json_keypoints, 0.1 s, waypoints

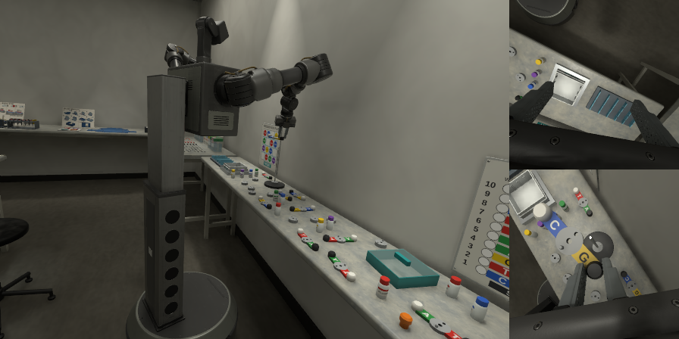R 566 -11 325, 23 34 -91, 83 -56 0, 24. L 374 511 402, 0 0 -100, 0 100 0, 110. Base. Camera -490 -1053 467, 62 75 -24, 78 -62 9
{"right": {"points": [538.6, -52.1, 433.9, 548.0, 1.2, 324.6, 584.5, -23.4, 324.5]}, "left": {"points": [374.1, 510.9, 521.8, 373.8, 575.9, 401.8, 373.8, 445.9, 401.8]}, "base": [0.0, 0.0, 0.000]}

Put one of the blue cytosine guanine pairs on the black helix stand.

{"right": {"points": [538.2, -50.1, 434.8, 551.5, -0.2, 325.1, 579.9, -19.4, 325.2]}, "left": {"points": [373.3, 511.6, 521.7, 373.3, 576.5, 401.7, 373.3, 446.5, 401.8]}, "base": [0.0, 0.0, -0.028]}
